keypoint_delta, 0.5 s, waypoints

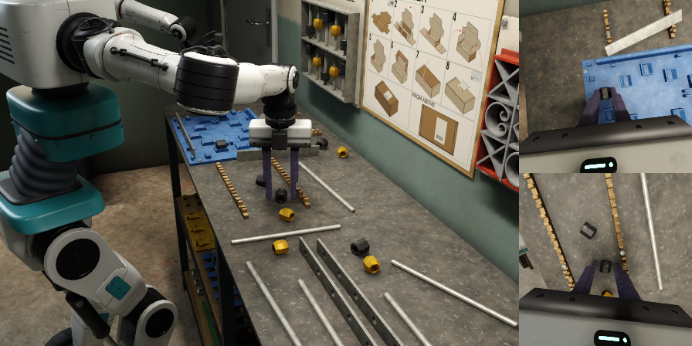R 36 530 999, 0 100 0, 100 0 -9, 42. L -134 494 1526, 35 93 11, 29 0 -96, 26. Base. Camera 552, -1 43 90, 100 2 0

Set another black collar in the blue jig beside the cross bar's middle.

R500499501541501494457501502 L500504500497500510503500490 B500500500
